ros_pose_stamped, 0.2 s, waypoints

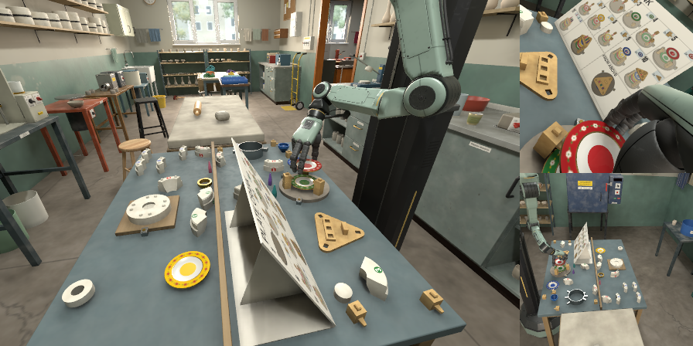R 224 -63 111, 1 1 -100, 85 53 2, 104, tips 19 -6 149, 31 118 150, 8 117 150, -13 52 67. Base. Camera 622 632 501, -26 -84 -48, -95 30 -1
pose: {position: {x: 0.2236, y: -0.0631, z: 0.1114}, orientation: {x: 0.483, y: 0.876, z: 0.008, w: 0.002}}
gripper: {position: 0.1043}
thumb: {thumb_x: 0.0190, thumb_y: -0.0059, thumb_z: 0.1493}
index: {index_x: 0.0306, index_y: 0.1178, index_z: 0.1503}
middle: {middle_x: 0.0077, middle_y: 0.1172, middle_z: 0.1495}
ring: {ring_x: -0.0134, ring_y: 0.0522, ring_z: 0.0669}
base: {forward: 0.0000, left: 0.0000, turn_left: 0.000}

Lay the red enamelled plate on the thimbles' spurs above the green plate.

pose: {position: {x: 0.2245, y: -0.0653, z: 0.0956}, orientation: {x: 0.486, y: 0.874, z: 0.008, w: 0.002}}
gripper: {position: 0.0901}
thumb: {thumb_x: 0.0199, thumb_y: 0.0151, thumb_z: 0.1523}
index: {index_x: 0.0286, index_y: 0.1068, index_z: 0.1523}
middle: {middle_x: 0.0079, middle_y: 0.1069, middle_z: 0.1500}
ring: {ring_x: -0.0134, ring_y: 0.0523, ring_z: 0.0669}
base: {forward: 0.0007, left: 0.0000, turn_left: 0.000}
